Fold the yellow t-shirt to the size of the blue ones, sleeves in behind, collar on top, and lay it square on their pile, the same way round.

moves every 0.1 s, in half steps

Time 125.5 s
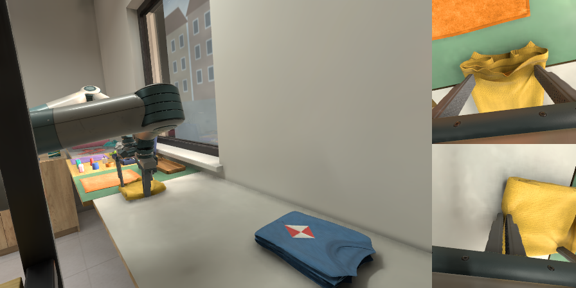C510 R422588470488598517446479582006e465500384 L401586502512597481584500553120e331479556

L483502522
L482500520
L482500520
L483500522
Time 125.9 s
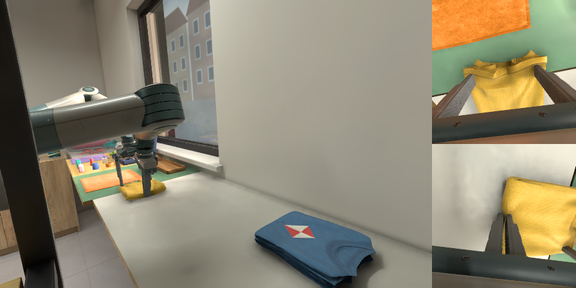C510 R423588470488598517446479582006e465500384 L399586506512597481584500554121e328479558

L483500522
L484500519
L484496519
L484492519
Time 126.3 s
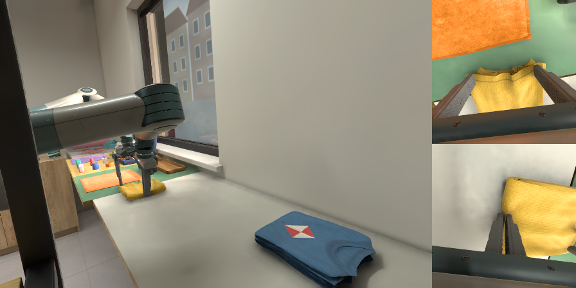C510 R423588470488598517446479582006e465500384 L396586510512598481584500554121e324480560

L486484519
L485478517
L488472513
L489468511
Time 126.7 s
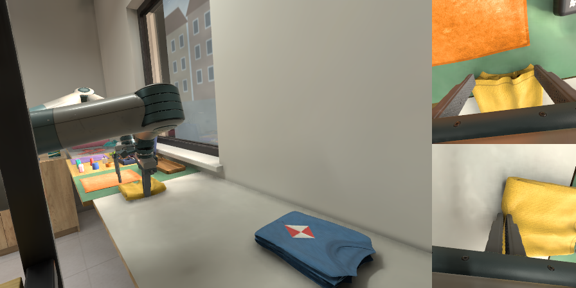C510 R423588470488598517446479582006e465500384 L394584512512598481584500554121e319479562

L493460509
L495454509
L496448506
L495446504
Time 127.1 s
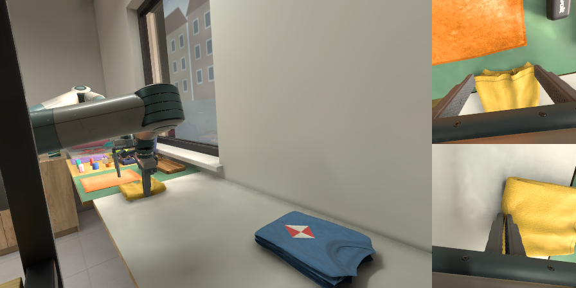C510 R423588470488598517446479582006e465500384 L393576514512598482585500553121e315476562

L496460500
L497478499
hold
hold
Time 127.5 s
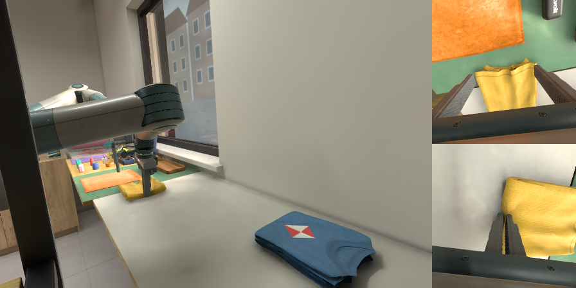C510 R423588470488598517446479582006e465500384 L393572514512598482584500554121e314474561

hold
L497498499
R497498499 L497494499
R497492499 L496488502500502500500
R497486499499500498500 L496480502500504500500e497490497
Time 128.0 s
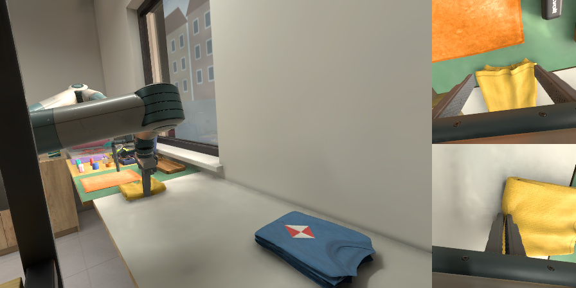C510 R422587470488598517446479582006e465500384 L393571515512598481585500553121e313474561

R497478499 L495474504502506499500
R498472501497500497500 L493468503502506499500
R498468501497500497500 L493462503502508499500
R498466501495500498500 L492456506502508499503
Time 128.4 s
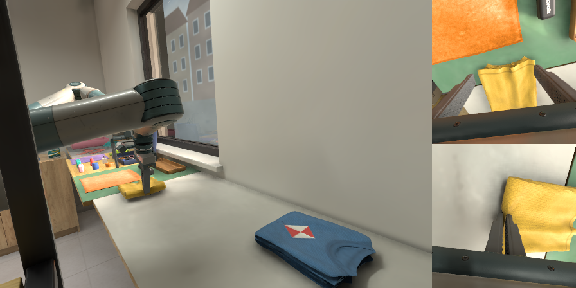C510 R422583470490598515446481582006e465497385 L392565516512598482587499550121e311472561

R498462501496500495500 L492454507504510498500
R497458499494502496500 L492452506504510498500
R499454498494502496500 L490448506504510500500
R499450498494500496500 L490448506504510500500
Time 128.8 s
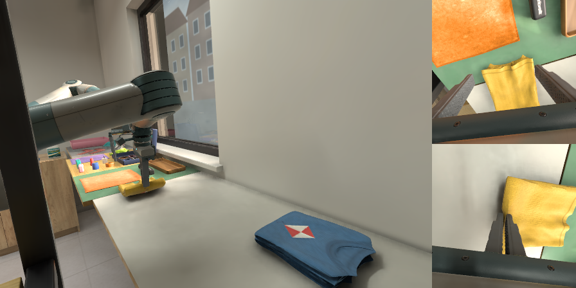C510 R422576470492599513446485583005e464492387 L391558517511598483589498545124e308469560

R501446497494500496500 L490446508503510501500
R500444496494500496500 L490448508502512499503
R502442495493500494500e487460510 L490448506502512499500
R501440493491500495500e486456508 L492450506504510498500
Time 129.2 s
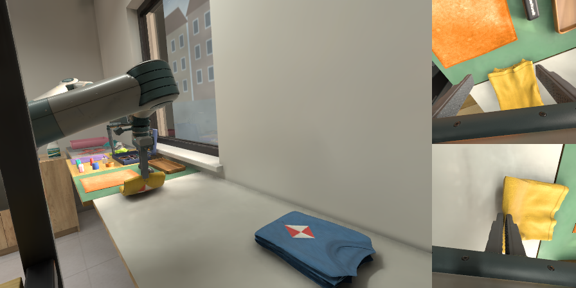C510 R423567470495599509446489583005e462486388 L389549519510598484592497539127e305466560

R503436492491500495500e485454506 L492452506504510500500
R507434491491500495500 L493458505503508501500
R507432491491500495500 L493462505503508501500
R508432488491500495500 L494466502502506499500
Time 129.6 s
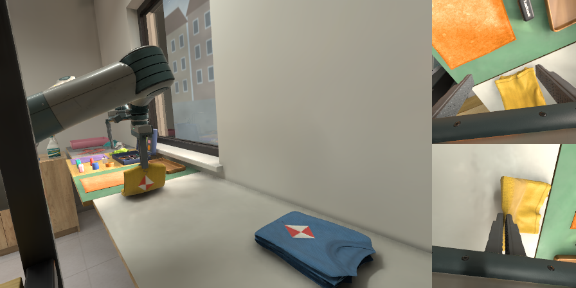C510 R424557468497600504445495584005e459479388 L389542520509598485594496534127e303464559

R508432488491500495500 L494470502502506499500
R509434485491500495500 L494478502
R511434485491500495500
R516434481491500493500 L497494499
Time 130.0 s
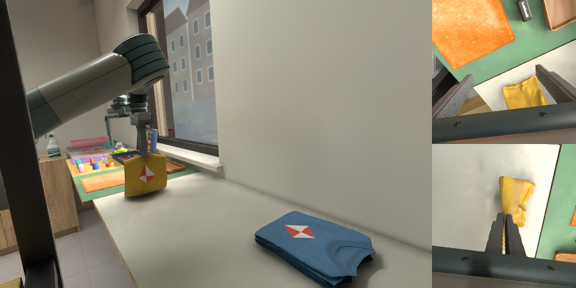C510 R426546466500600500445500584005e457472388 L388539520509598485595496532127e302463558

R521434476491498493500
R525434470491498493500
R529436466491498493500e486468477
R532438463491500495490e488470475
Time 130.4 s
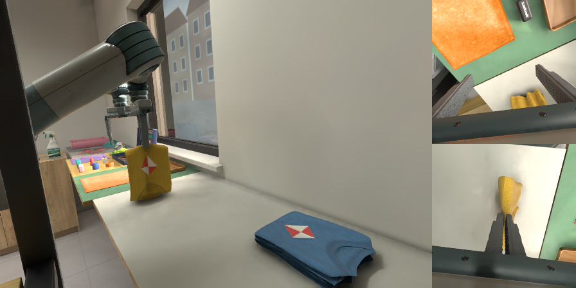C510 R430535462504600495445506583005e454467385 L388539520509598485595496532127e302463558

R533444460491500495500
R533450460491498495500
R536456461491498493500
R536462461491498493500
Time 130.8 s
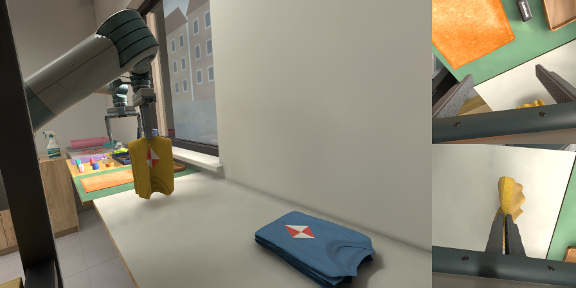C510 R436527456507599490444512582005e453463381 L388539520509598485595496532127e302463558

R536468461493500494500
R535472464493500494500
R535476464493498494500
R535480464493498494500
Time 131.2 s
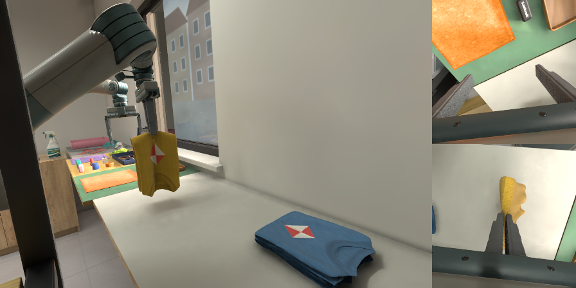C510 R441523451509599487444516581005e452462376 L388539520509598485595496532127e302463558

R536482466494498496500
R536484466494500496500
R535486468494500496500e496492480
R533488469e491484478
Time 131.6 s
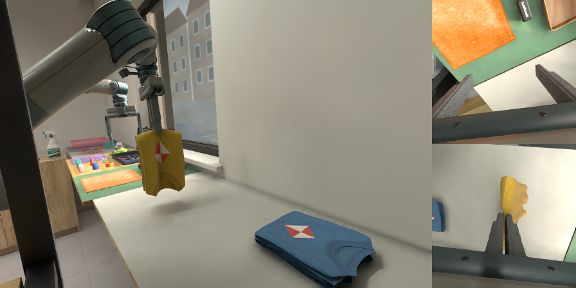C510 R448521445511598483444520581005e453462372 L388539520509598485595496532127e302463558

R530488473496498495500e487480479
R526490474e491486482
R525492477496498495500
R523494478
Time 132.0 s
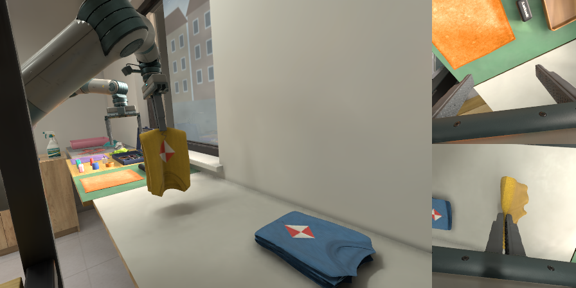C510 R453520441513597482444523580005e451459369 L388539520509598485595496532127e302463558

R520496481497500497500e496494491
R514496486e495492493
R507498491e495492498
hold
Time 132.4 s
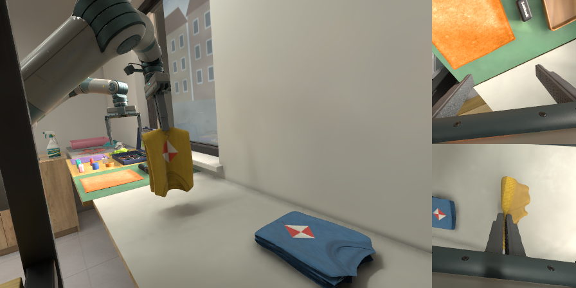C510 R455519438514597481444524579005e450458367 L388539520509598485595496532127e302463558

hold
hold
hold
hold
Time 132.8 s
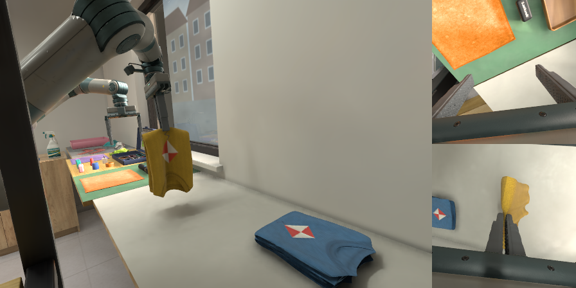C510 R455520438514597481444524579005e450458367 L388539520509598485595496532127e302463558

hold
hold
hold
hold
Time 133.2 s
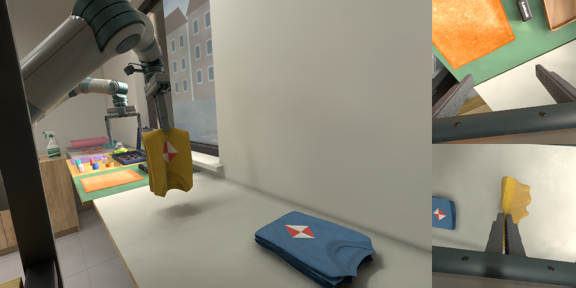C510 R455519438514597481444524579005e450458367 L388539520509598485595496532127e302463558

hold
hold
hold
hold
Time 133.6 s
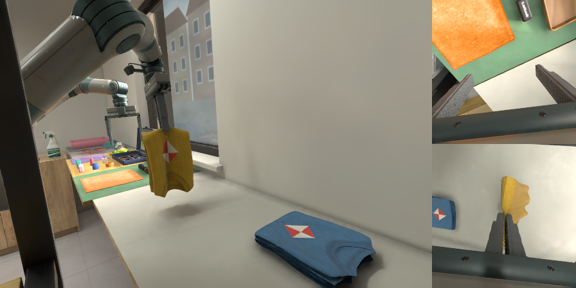C510 R455520438514597481444524579005e450458367 L388539520509598485595496532127e302463558

hold
hold
hold
hold
hold
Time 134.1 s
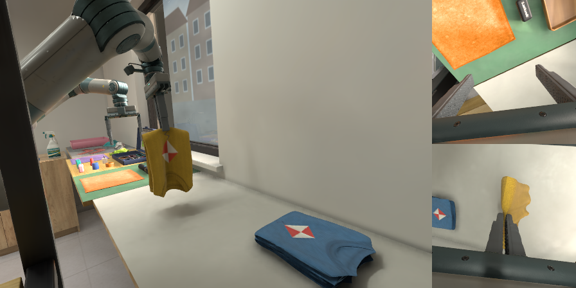C510 R455520438514597481444524579005e450458367 L388539520509598485595496532127e302463558

hold
hold
hold
hold
hold
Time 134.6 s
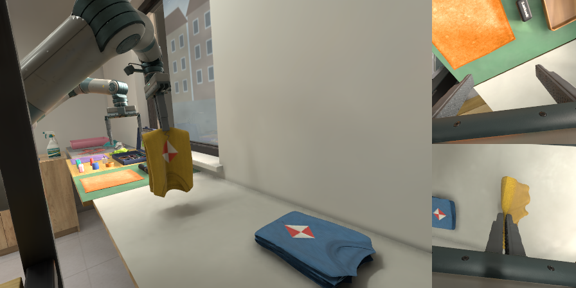C510 R455520438514597481444524579005e450458367 L388539520509598485595496532127e302463558

hold
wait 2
R504496494
R510496492497500499500
R517496484497500497500e499498498
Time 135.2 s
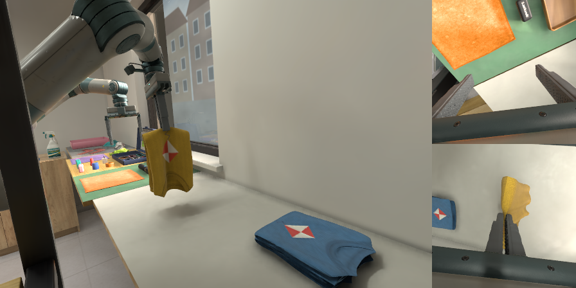C510 R456519438514597480444524579005e450458366 L388539520509598485595496532127e302463558

R523496482494500496500e495490498
R530496477494500496500e489482494
R534494473493500494500e491486493
R541494468493498494500e496494491
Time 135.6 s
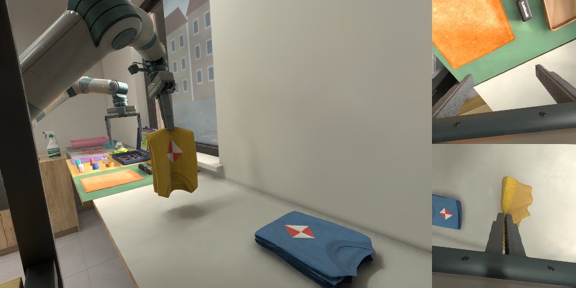C510 R461519435516596477445528579005e449456365 L388539520509598485595496532127e302463558

R546494464493498492500
R551494460490498491500
R556494458490500491500
R561492453487500490500
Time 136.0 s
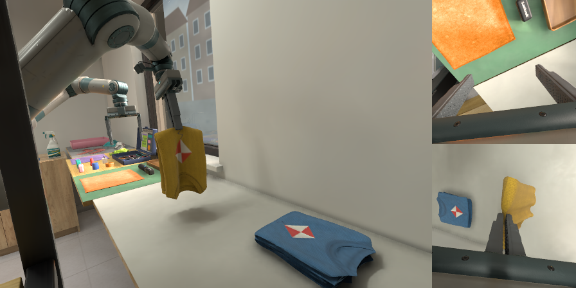C510 R469518429520594473445534577005e449456362 L388539520509598485595496532127e302463558

R567492449487500490500
R572492444487498488500
R576492443485498489500
R579492439485498489500e504508488
